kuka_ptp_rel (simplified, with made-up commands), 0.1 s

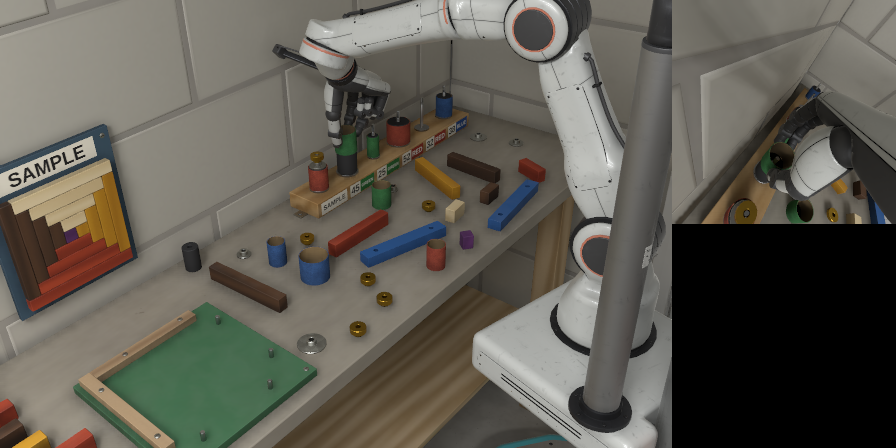R joints -19 18 91 -65 77 84, 689 76 134, 16 3 -99, 39 -92 3, 39, tips 21 34 176, 34 94 178, 9 94 177, -15 61 80, -31 60 72. Torso joints 410. Base. Camera -517 894 832, 71 -46 -54, -57 -82 -5

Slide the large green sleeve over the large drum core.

PTP_REL {A1 -0.01, A2 0.15, A3 -0.17, A4 -0.29, A5 0.05, A6 0.09}
GRIP(23.9)
